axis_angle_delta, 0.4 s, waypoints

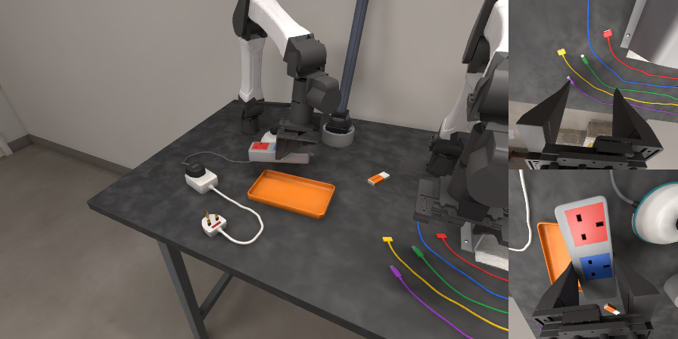R 258 -92 884, 10 -7 -99, -95 -30 -8, 60. L 391 294 913, 2 0 -100, 1 100 0, 75. Camera 854 188 1297, -69 -42 -58, -48 87 -6

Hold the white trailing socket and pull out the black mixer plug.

right position: -5.2 6.5 -3.4; rotation: -0.09 0.23 -0.97 13.4; gripper: 5.0
